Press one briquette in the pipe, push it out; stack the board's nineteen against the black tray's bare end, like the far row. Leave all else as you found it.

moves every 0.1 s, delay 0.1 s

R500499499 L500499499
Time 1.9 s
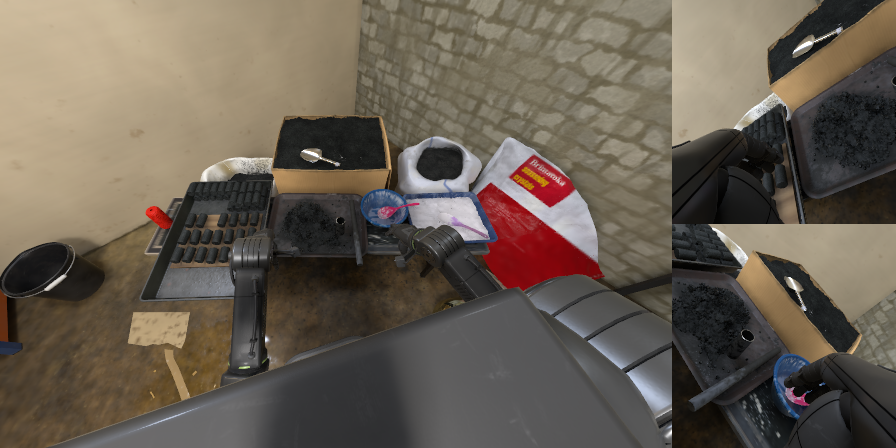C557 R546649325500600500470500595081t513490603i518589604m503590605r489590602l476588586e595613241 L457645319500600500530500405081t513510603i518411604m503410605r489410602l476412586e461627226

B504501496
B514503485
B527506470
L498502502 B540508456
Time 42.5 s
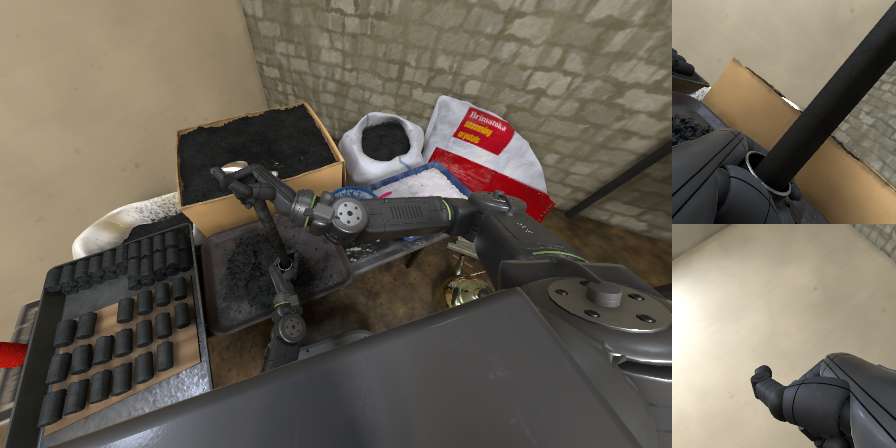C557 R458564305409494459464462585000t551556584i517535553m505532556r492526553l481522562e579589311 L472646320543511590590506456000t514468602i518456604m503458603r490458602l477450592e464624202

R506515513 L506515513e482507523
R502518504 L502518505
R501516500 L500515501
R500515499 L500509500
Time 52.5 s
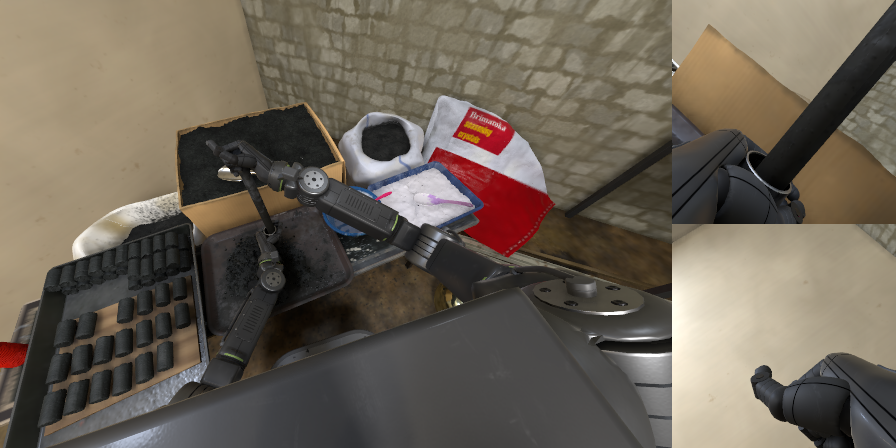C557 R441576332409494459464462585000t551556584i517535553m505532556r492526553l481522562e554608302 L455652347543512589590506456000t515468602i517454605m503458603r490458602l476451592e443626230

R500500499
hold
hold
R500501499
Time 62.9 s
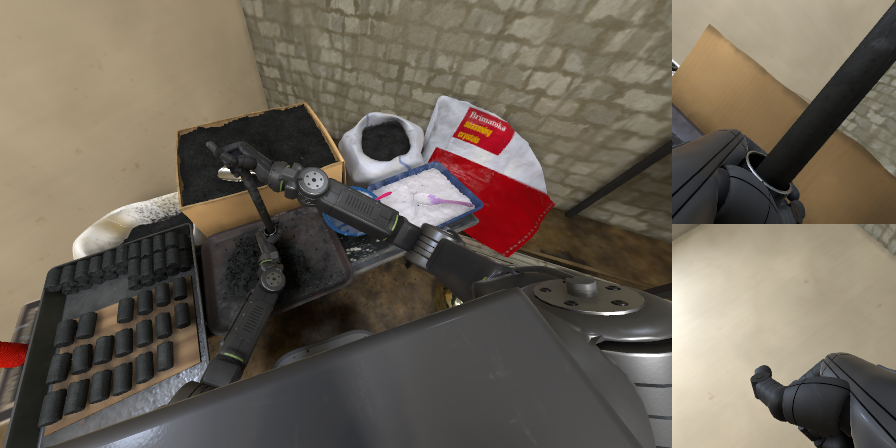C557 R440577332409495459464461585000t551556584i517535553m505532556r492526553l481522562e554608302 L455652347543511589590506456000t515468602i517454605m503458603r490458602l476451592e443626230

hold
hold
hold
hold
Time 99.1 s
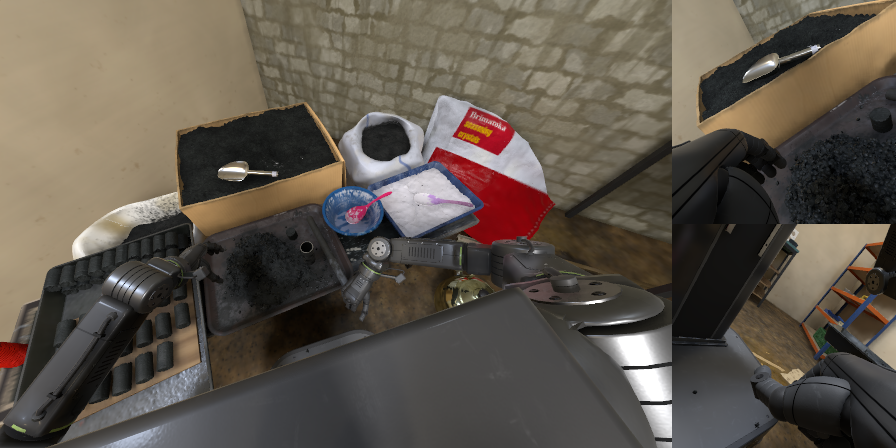C557 R515674287488595473434472431000t551555585i517534554m505532557r492527554l480523562e591602291 L427635304525596508530500405075t513504604i518417605m503417605r489417602l477417588e396603208

Rt499490505i500499507m500502508r499502510l501506510
R501500499t489472515i501510537m500512532r498521537l503527527
R503494497t479462518i502534548m499541544r498547544l502541528
R506485496t475460514i501541538m499544534r498540531l499541516
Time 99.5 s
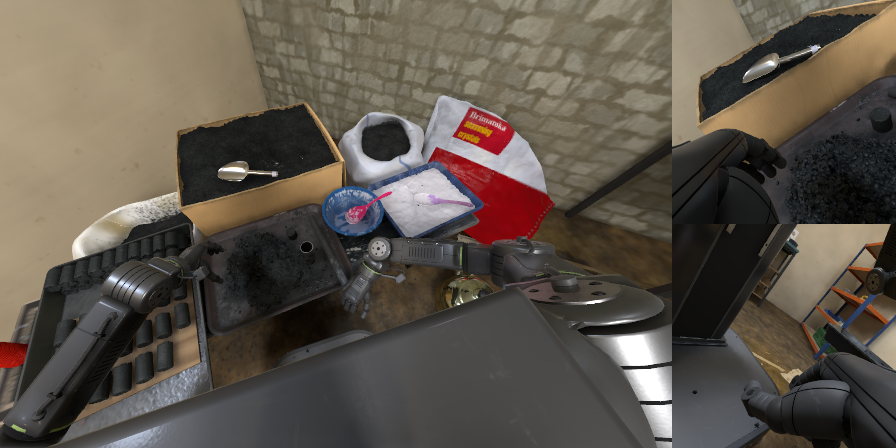C557 R516674287488595473434472431001t542530599i518543592m504545591r490545592l481547590e592602291 L427635304525596508530500405075t513504604i518417605m503417605r489417602l477417588e396603208

R509471498499505499500t477468506i500538514m499535514r499533511l498529501
R510460502498510499500t487479501m499516502r500516502l498515497
R510455507497516498500t488489499i499509500m500507501r500510500l498508498
R508456511497520497500r500506500
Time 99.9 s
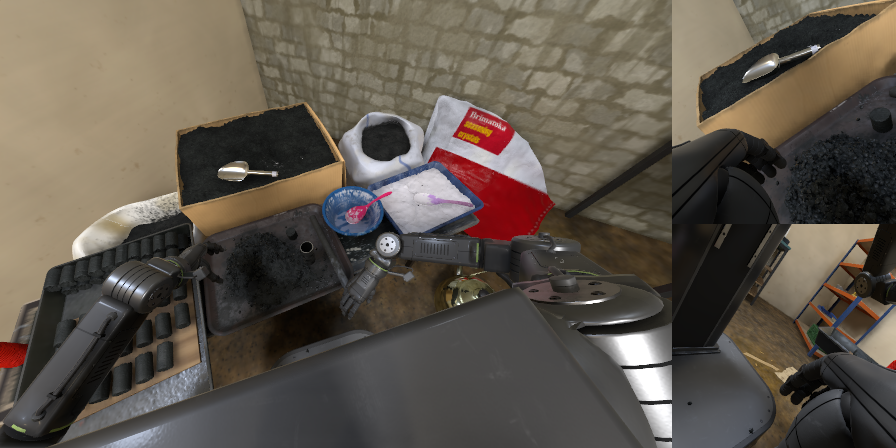C557 R518664287487595473428472436068t520499605i518580606m503580605r489578603l479574592e597597291 L427635304525596508530500405075t513504604i518417605m503417605r489417602l477417588e396603208

R506464514497522497500t494498500i500502500m500502501l498508497
R505473516497523497500m500501500r500502500
R503480518497523497500m500501500r500501500l499504498
R503484519497523497500
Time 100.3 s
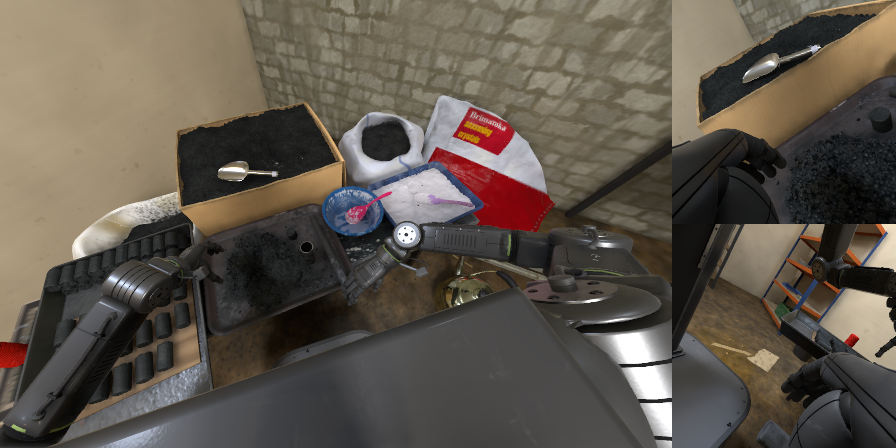C557 R520652292484595473413473458074t513496605i518582606m503582605r489583602l477582589e607588289 L427635304525596508530500405075t513504604i518417605m503417605r489417602l477417588e396603208

R502487518497523497500
R502489519497523497500
R502491519497523497500
R501492519497522497500
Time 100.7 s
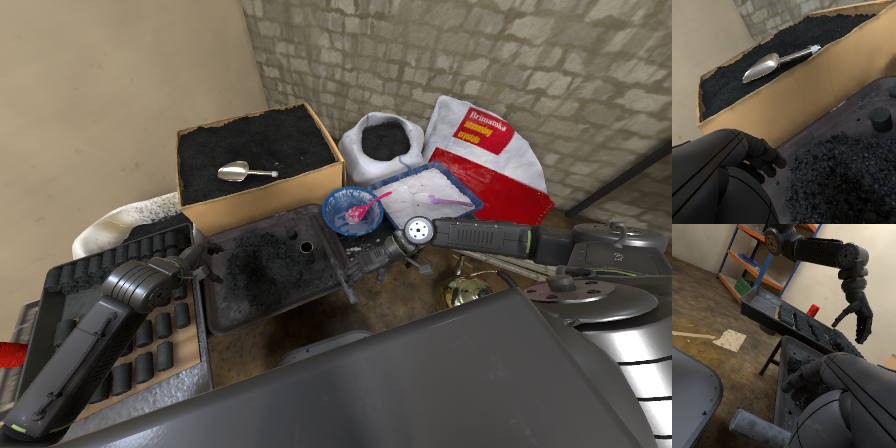C557 R521647300480595475403477488074t513496605i518583606m503583605r489583602l477580590e612581287 L427635304525596508530500405075t513504604i518417605m503417605r489417602l477417588e396603208

R501492518498522497500
R501492518498522497500
R502492519498523497500
R501493519497523498500
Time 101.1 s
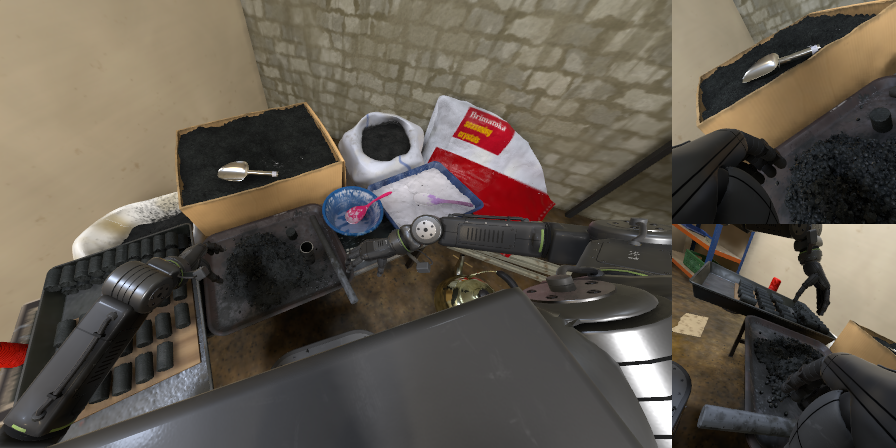C557 R521645306478595477403480512074t513496605i518583606m503583605r489583602l477581589e614578286 L427635304525596508530500405075t513504604i518417605m503417605r489417602l477417588e396603208

R501493519497523497500
R501493518497522497500
R501492518498522497500
R501492519498523497500
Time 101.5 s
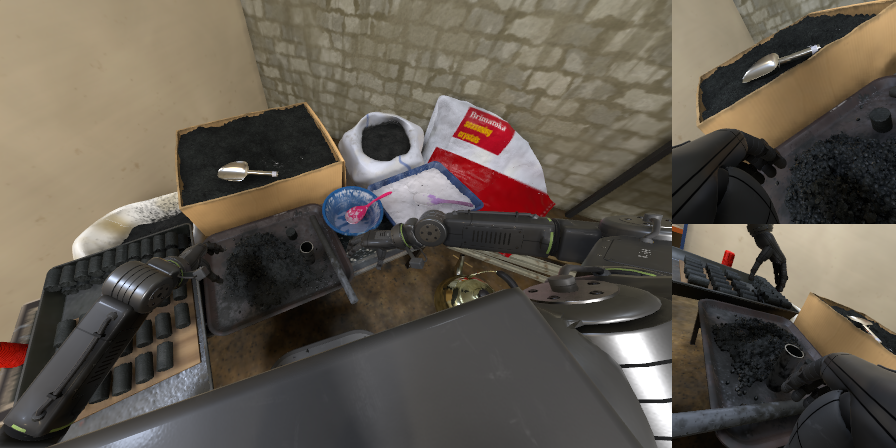C557 R521643313476595480409485539074t513496605i518583606m503583605r489583602l477581589e615575286 L427635304525596508530500405075t513504604i518417605m503417605r489417602l477417588e396603208

R501492519498523497500
R501492519497523497500
R501492519497523497500
R501493519497523497500e497508499
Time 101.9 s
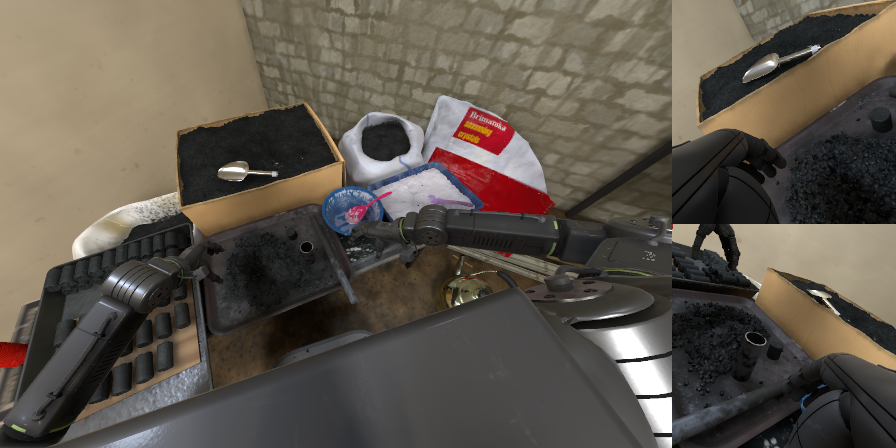C557 R522640320474595484422489562074t513496605i518583606m503583605r489583602l477581589e615575285 L427635304525596508530500405075t513504604i518417605m503417605r489417602l477417588e396603208

R501493519498523497500e496509500
R500492518498523497500
R500492518498523497500
R501492519497523497500
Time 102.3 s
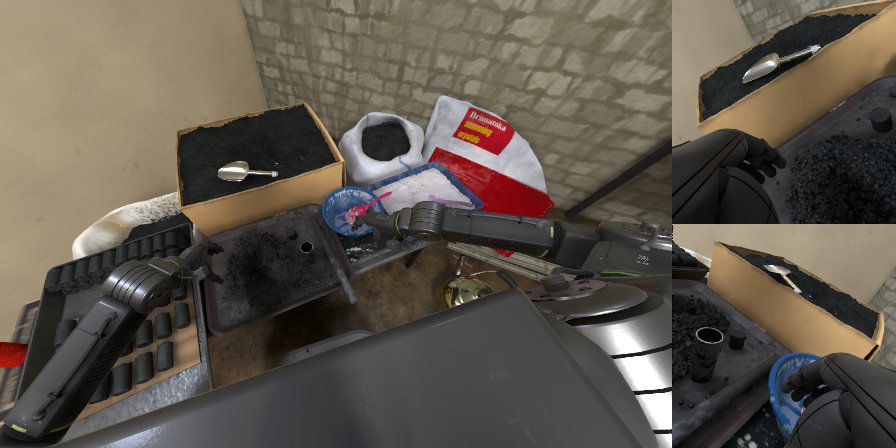C557 R522638327474596488442494581074t513496605i518583606m503583605r489583602l477582589e614578285 L427635304525596508530500405075t513504604i518417605m503417605r489417602l477417588e396603208

R501492519497523497500
R501493518497522497500
R500495512499515497500
R500497505
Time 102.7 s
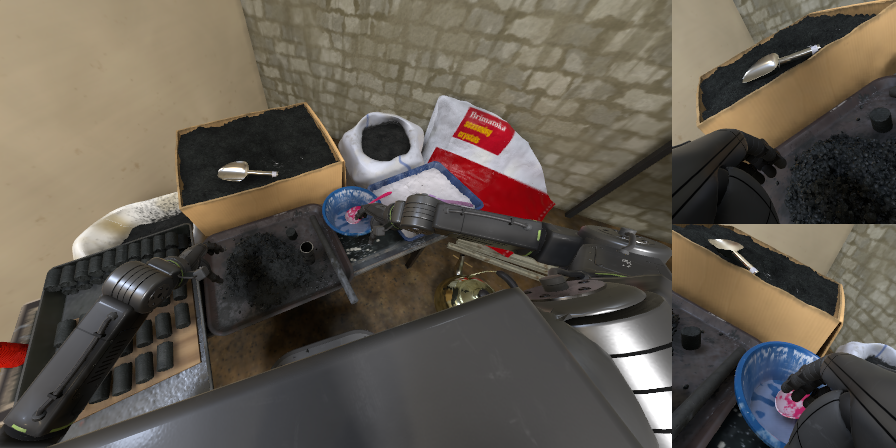C557 R522635333475596491466500594074t513496605i518583606m503583605r489583602l477582589e611584286 L427635304525596508530500405075t513504604i518417605m503417605r489417602l477417588e396603208

hold
R500499499500500500500
hold
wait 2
B498504501
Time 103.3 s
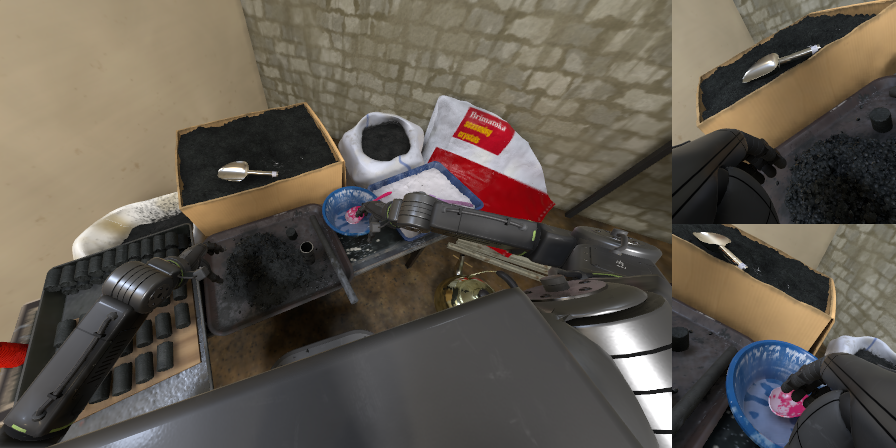C557 R522635334476597492470500595074t513496605i518583606m503583605r489583602l477582589e610585286 L427635304525596508530500405075t513504604i518417605m503417605r489417602l477417588e396603208

B494512502
B490521504
B486529506
B482537508
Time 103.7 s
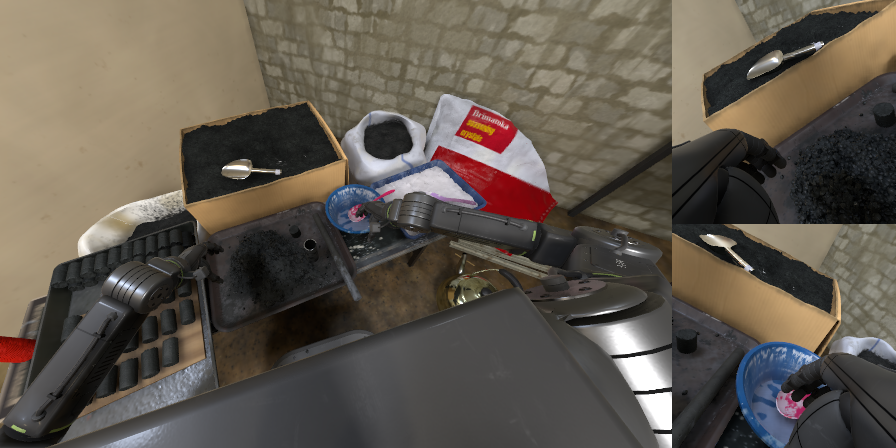C558 R522635334475597492469500595074t513496605i518583606m503583605r489583602l477582589e608585285 L427635304525596508530500405075t513504604i518417605m503417605r489417602l477417588e394603206

L499500499 B479544509
R500499499 B476550509
B473555510
B471559512
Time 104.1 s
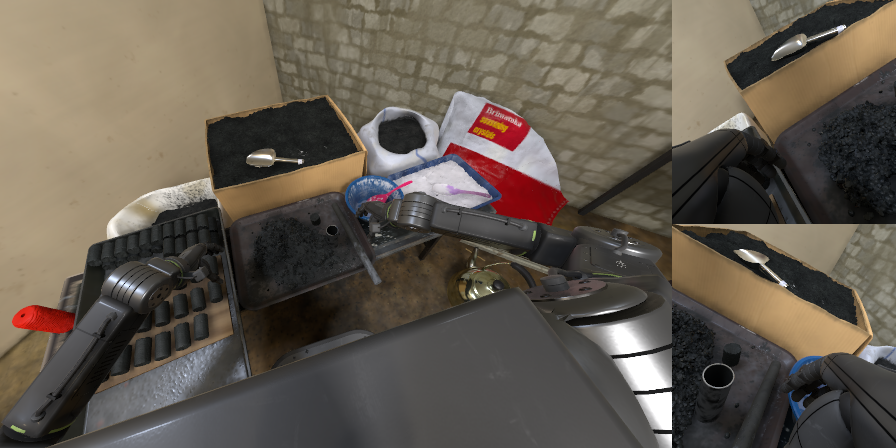C557 R522635334475597492469500595074t513496605i518583606m503583605r489583602l477582589e610585286 L427635304525596508530500405075t513504604i518417605m503417605r489417602l477417588e395603207

B470562513
B469564513
B468565513
B468565513
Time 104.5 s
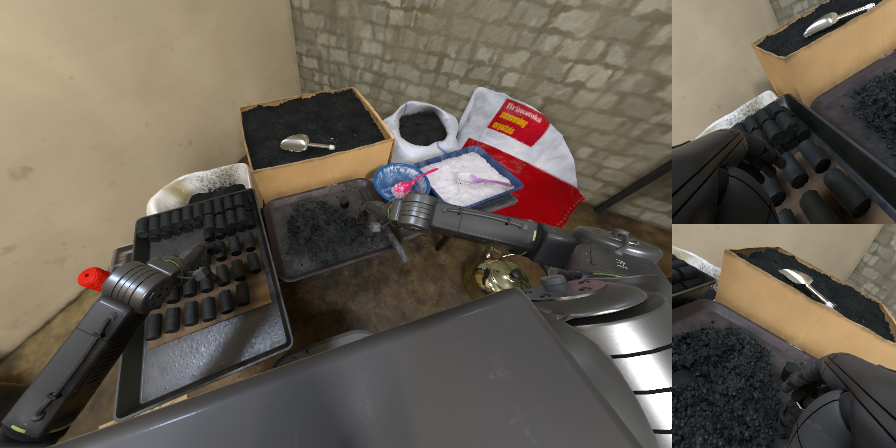C557 R522635334476597492469500595074t513496605i518583606m503583605r489583602l477582589e607585284 L427635304525596508530500405075t513504604i518417605m503417605r489417602l477417588e393603205

B470563512
B471560512
B473555511
B475551510
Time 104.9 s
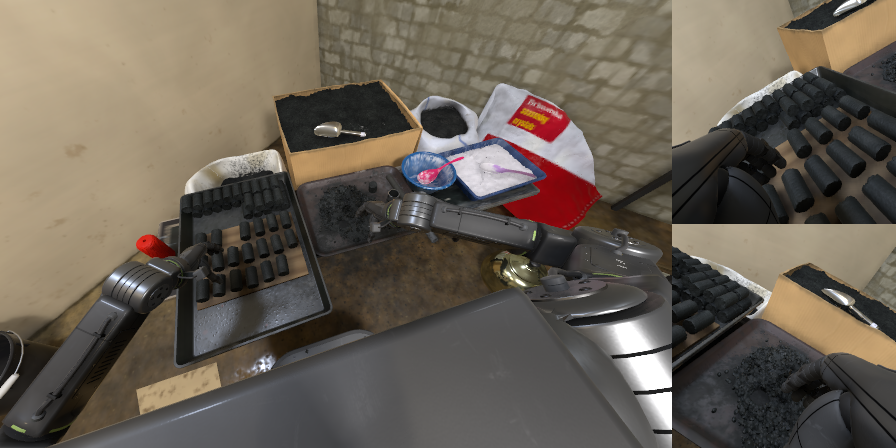C557 R522635334476597492469500595074t513496605i518583606m503583605r489583602l477582589e608585285 L427636304525596508530500405075t513504604i518417605m503417605r489417602l477417588e394603205

B478545509
B482538508
B486530506
B489522504
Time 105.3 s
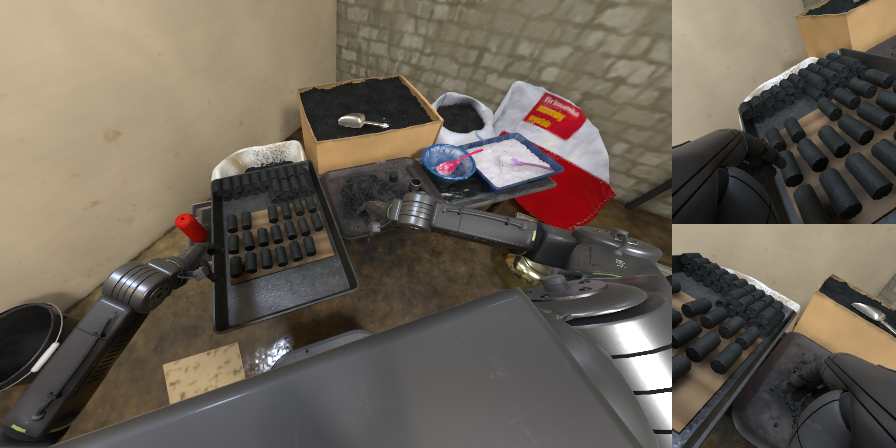C557 R522635335476597492469500595074t513496605i518583606m503583605r489583602l477582589e609585286 L427636305526596508530500405075t513504604i518417605m503417605r489417602l477417588e395603207

B493514502
hold
hold
hold
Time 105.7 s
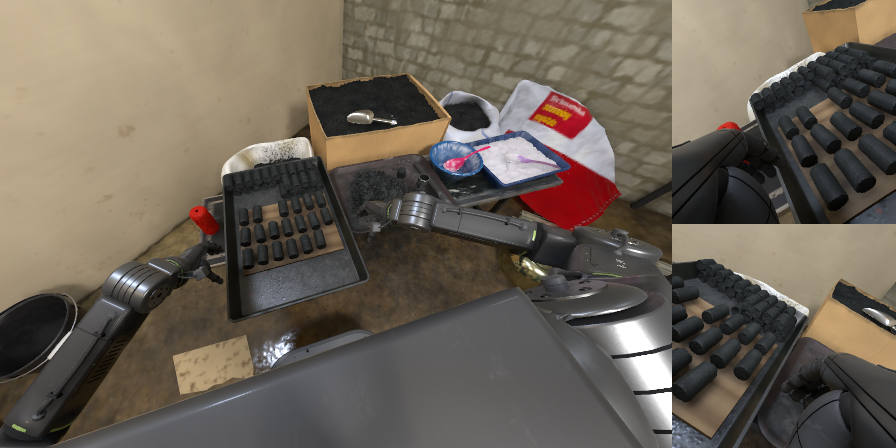C557 R522635335476597492469500595074t513496605i518583606m503583605r489583602l477582589e610585287 L427635305525596508530500405075t513504604i518417605m503417605r489417602l477417588e396603209

hold
hold
hold
hold
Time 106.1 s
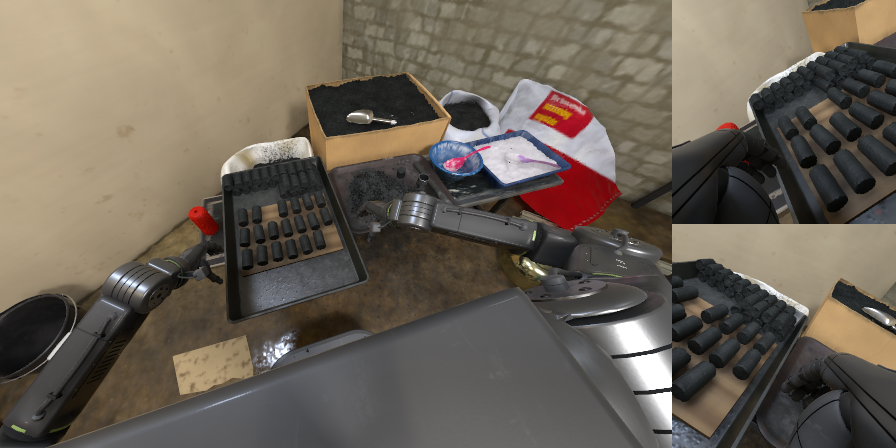C557 R522635334476597492469500595074t513496605i518583606m503583605r489583602l477582589e610585286 L427635304525596508530500405075t513504604i518417605m503417605r489417602l477417588e396603208

hold
Lt500501500i500498500r500502500
Lt500503500i501496500m501498500r500518498l500507503
Lt500505499m501495500r501542483l503531502
Lt500505499i502496499m502494500r502544463l506548484
Lr502528460l505540463
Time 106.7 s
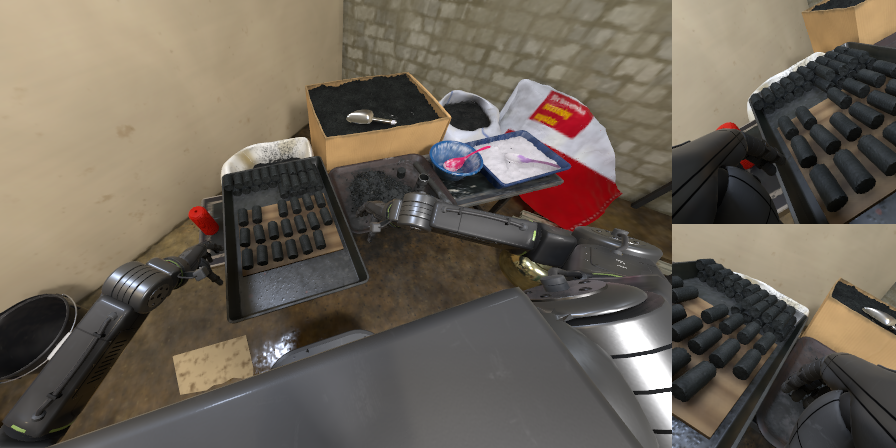C557 R522635334476597492469500595074t513496605i518583606m503583605r489583602l477582589e610585286 L427635304525596508530500405081t513508604i519413605m504413605r490450592l479439592e396603208

Lr501508475l502518463
Li500499500l500501480
Lr500500498l500498494
Lr500500498l500499497
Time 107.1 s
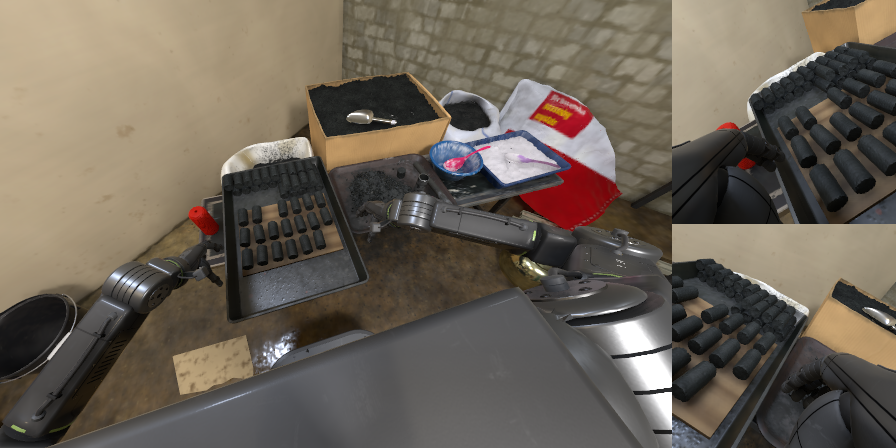C557 R522635334476597492469500595074t513496605i518583606m503583605r489583602l477582589e610585286 L427635304525596508530500405081t513511603i520410604m505411605r491467559l482467553e396603208

Rt500499500i500502500r500498500 Ll500500498
Rt500497499i501504499m501502500r500483498l501493502 Lr500500498
Rt500495499i502505499m501505500r501460484l503469501 Lr500500498
Rt500495499i502504499m502506500r502456463l506453482
Rt500496499r502471460l504462461
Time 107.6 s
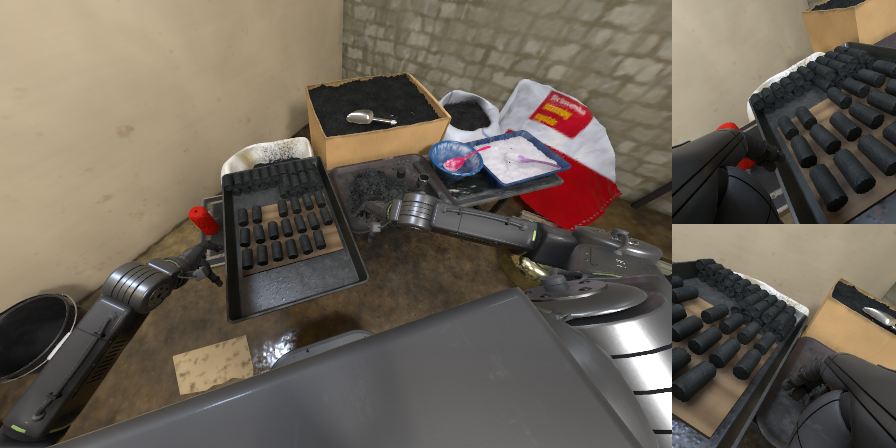C557 R522635334476597492469500595081t513492604i519588605m504586605r490552593l479559593e610585286 L427635304525596508530500405081t513511603i520411604m505411605r491467556l482467551e396603208

Rl502485464
Rl500499481
Rl500501493
R497500500t500503501i500497501m500497500r500501496l500500496 L501501501t500497501i500503501m500503500
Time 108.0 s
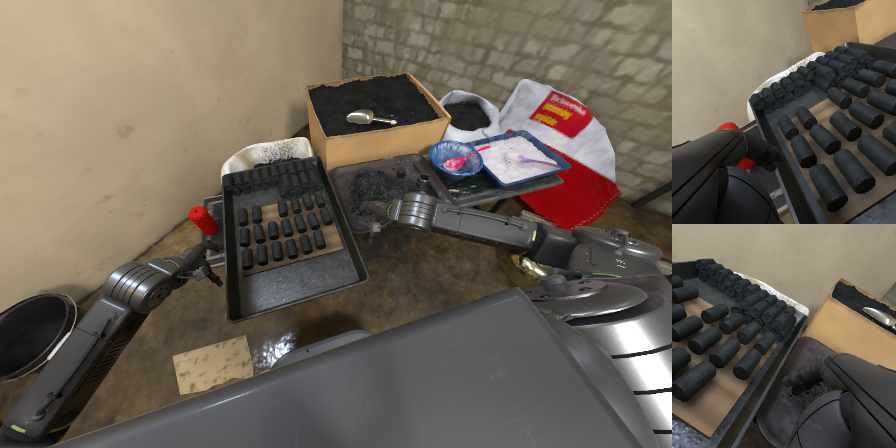C557 R522635334476597492469500595081t513489603i520589604m506589605r491533559l482532554e610585286 L427635304525596508530500405081t513511603i520411604m505411605r491467556l482467551e396603208

R486505502t500505501i500495501m500495500 L503505507499500503500t500495501i500505501m500505500
R473510504 L505510514499500505500
R460516506500501500500t500503501m499500500 L508516522498501508500t500497501i500502500m500499500
R452519508t500506501i500498500m500498500r500500499 L510521527497501510500t500493501i500502501m500502500r500499499l501500499
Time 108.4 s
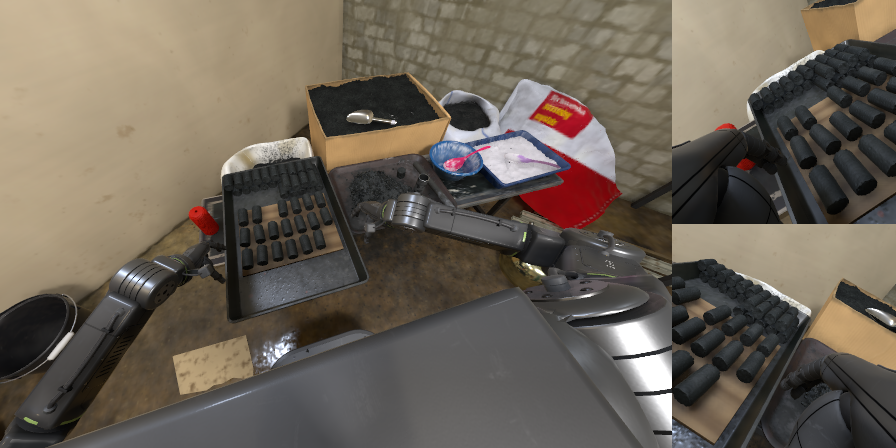C557 R518637335476597492469500595078t513494604i520584606m506585605r491534556l482533550e606590288 L427637306523597507530500405079t513506604i520415605m505415605r491467556l482467551e397605211

R447521508500502500500t499501500i500499500r501500500 L511524531497501511500t500498500i500501500
R447522508t500504500i500499500r500500499 L511525530497501511500t500496500i500503500
R449524507t500498500i500501500r500500501 L509527525498501509500t500493501i500505500m500504500r500500498l500500498
R455527506501501501500t500498500 L507527518499501507500t500502500i500499500m500501500r500500501l500500501
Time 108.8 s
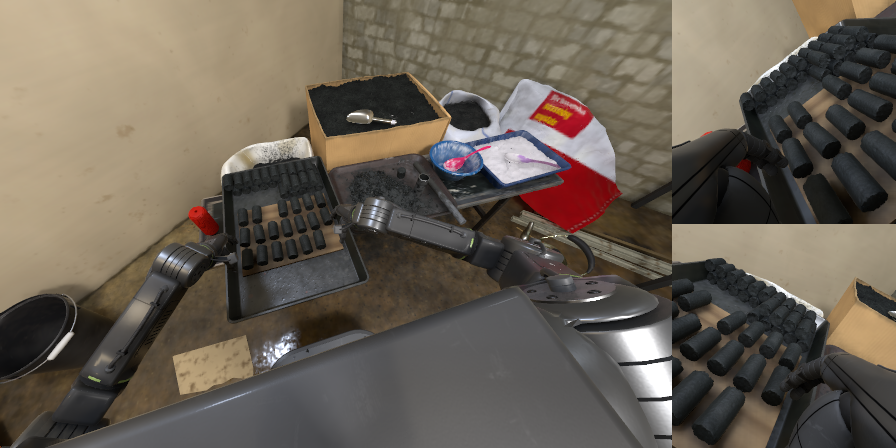C557 R501644338476597492471501596073t513497605i520582606m505583605r492534555l482532550e589603292 L430645316511599503529500404072t513502605i520418606m505417605r492466555l482467550e404612223

R470529504e469515501 L504526509m500499500l500500501
R485528502 L502521503500500502500r500500501
R496519500 L501513500m500499500
hold
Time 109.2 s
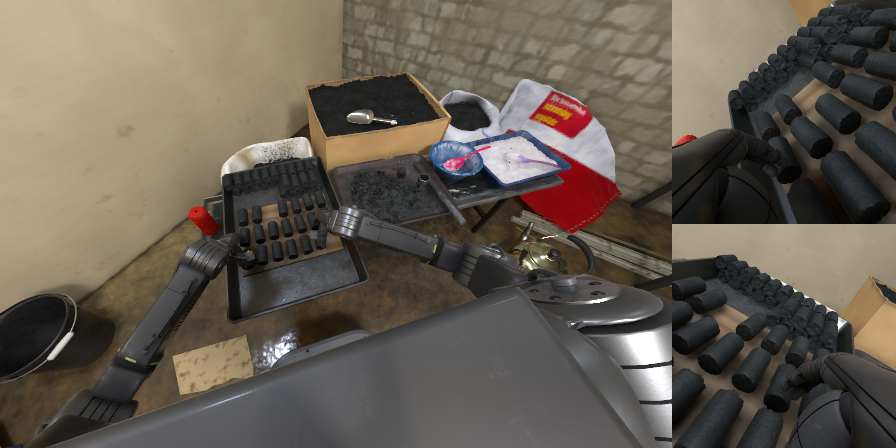C557 R488655340475597493472500596075t513495605i520583606m505583605r492534556l482532550e577610292 L432655321505600501528500404074t513504605i520417606m505417605r492466556l482467550e410615227

Rr500500499
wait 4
R501499500
hold
hold
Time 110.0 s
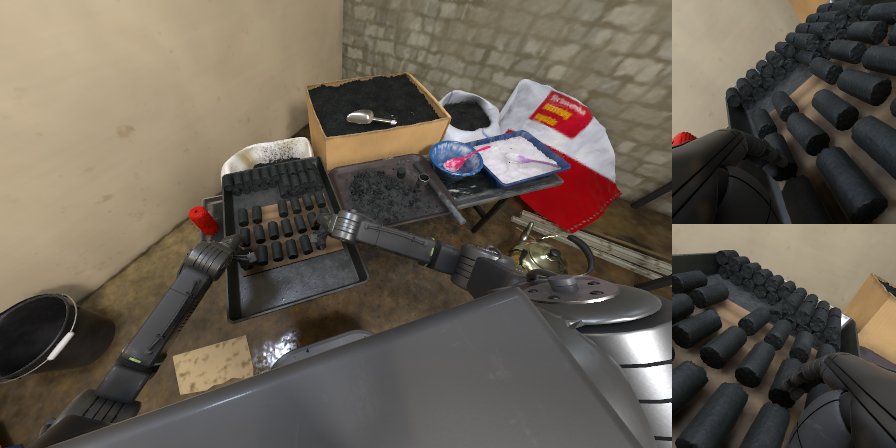C557 R488656340475596493472500596075t513495605i520583606m505583605r492534555l482532550e577610292 L432656321505600501528500404075t513504605i520417606m505417605r492466555l482467550e410615227

hold
R501509500t500502500i500497500m500497500
R501518500500501500500t500507500i500492500m500491500
R501518499t500510500i500489500m500488500
R500510499t500509500i500490500m500490500
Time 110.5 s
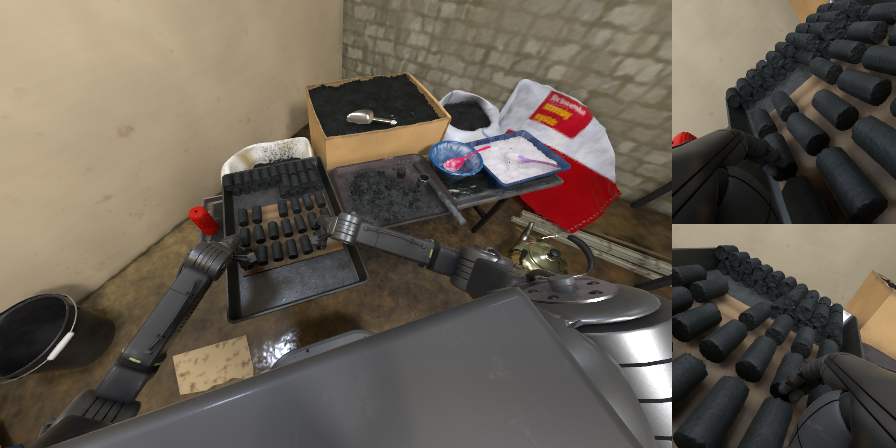C557 R489660340475596493472500596064t513500605i520577606m505577605r492534555l482532550e576611291 L432656321505600501528500404075t513504605i520417606m505417605r492466555l482467550e410615227

Rt500505500i500497500m500499500
R500499498t500501500i500501500m500499500
R502490494t500506500i500498500m500496499r500500498l501501498
R504481488t500507500
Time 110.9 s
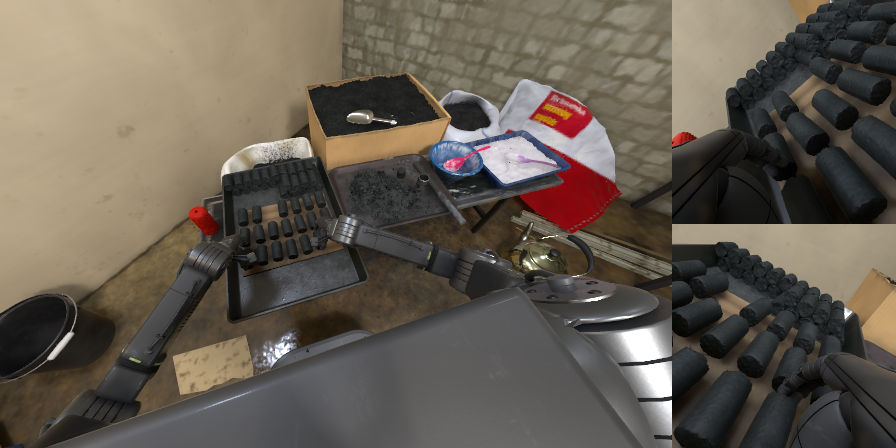C557 R489661340475596493473500596060t513502605i520575606m506574605r492534555l482533550e576612290 L432656321505600501528500404075t513504605i520417606m505417605r492466555l482467550e410615227

R508475472t500508500i500495500m500494499r500500497l501500498
R509477455500499500500t500509500l500500498
R504484442r500500498e516504481
R495492437500498500500r500500498l500500498
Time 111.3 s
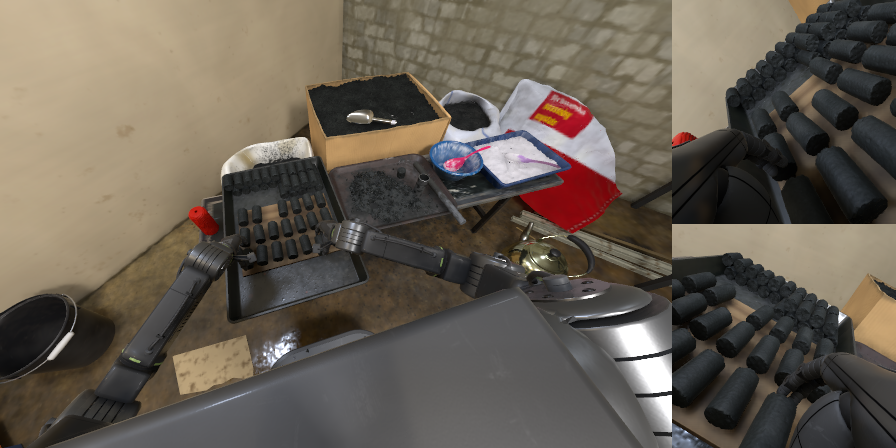C557 R491653329475596493472499596058t513503605i520574605m506573605r492534552l482533547e581611287 L432656321505600501528500404075t513504605i520417606m505417605r492466555l482467550e410615227

R483499438r500500498 L500500499
R475505442499498500500
R472514456i499496500r500500498l500501498
R474523471
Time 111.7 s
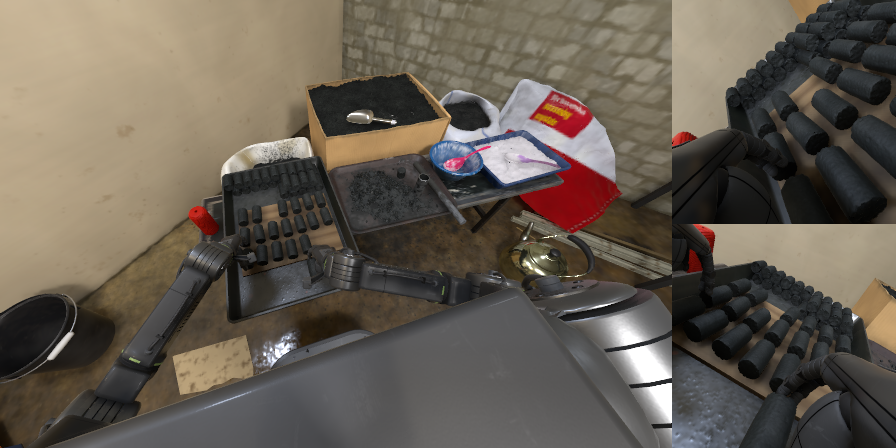C557 R486653308475596493471500596058t513503605i520574605m506573605r492534550l482533545e580616279 L432656321505600501528500404075t513504605i520417606m505417605r492466555l482467550e410615227

R482527486500499500500
R491524494r500501499l500501499e492504496
R498515498
hold
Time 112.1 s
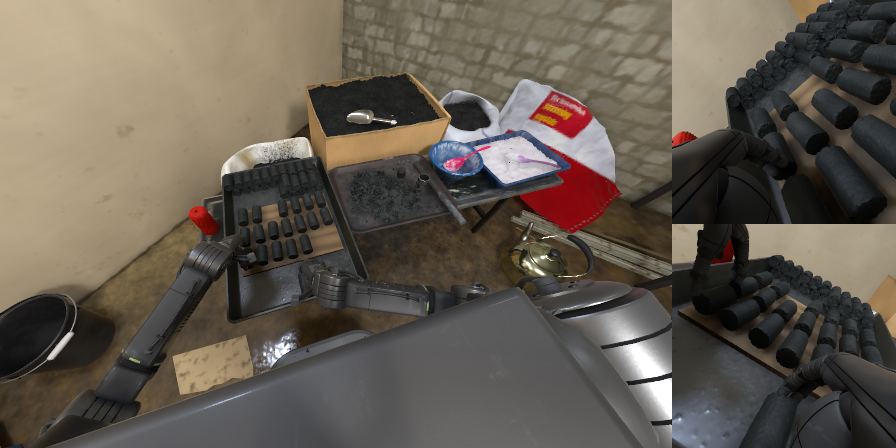C557 R480662303475597492470500595058t513503605i520574605m506573605r492534548l482535543e574620275 L432656321505600501528500404075t513504605i520417606m505417605r492466555l482467550e410615227

R501501500
Rr499501499
hold
Rt500507500i500497500m500496500 L500501500t500499500i500502500m500503500
R500500500t500502500i500499500m500499500r501500500 L500509500t500493500i500507500m500508500
